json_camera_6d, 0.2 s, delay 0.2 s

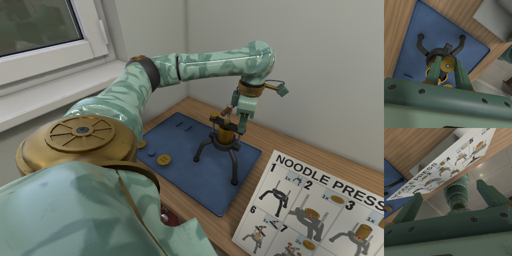R 358 96 241, 0 76 64, 50 56 -66, 110. L 162 -7 576, 0 77 64, -33 61 -72, 27. Base. Camera 1456, 0 -76 -64
{"right": {"position": [0.358, 0.096, 0.241], "rotation": [0.867, -0.320, 0.381, 0.498, 0.559, -0.663], "gripper": 0.110}, "left": {"position": [0.162, -0.007, 0.576], "rotation": [0.943, 0.212, -0.255, -0.332, 0.608, -0.721], "gripper": 0.027}, "base": [0.000, 0.000, 0.000]}

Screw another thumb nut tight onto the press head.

{"right": {"position": [0.357, 0.096, 0.241], "rotation": [0.867, -0.321, 0.381, 0.498, 0.559, -0.663], "gripper": 0.110}, "left": {"position": [0.161, -0.007, 0.577], "rotation": [0.314, 0.611, -0.727, -0.949, 0.202, -0.241], "gripper": 0.000}, "base": [0.000, 0.000, 0.000]}
